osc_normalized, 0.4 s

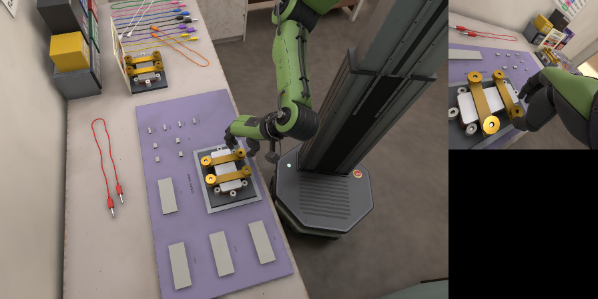R 270 -451 94, 0 -4 -100, -47 -88 4, 36, tips 15 21 124, 24 73 125, 6 72 125, -10 40 66. Base. Camera 651 -447 728, -50 -7 -86, -14 99 1

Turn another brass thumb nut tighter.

[-0.001, 0.000, 0.015, -0.001, 0.012, 0.002, 0.24, 0.000, 0.000, 0.000, 0.000, 0.000, 0.000, 0.000, 0.000, 0.000, 0.000, 0.000, 0.000, 0.000, 0.000, 0.000]
